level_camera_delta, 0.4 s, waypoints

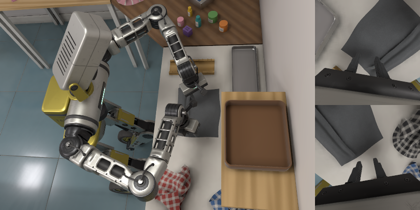R -52 1137 448, 24 97 -3, 87 -23 -43, 34. L -11 1156 639, 19 98 -2, -90 16 -39, 42. Base. Camera 1222, -15 88 46, 98 17 0

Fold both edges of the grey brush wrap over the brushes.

R549529530497480505495 L537518504505530505492
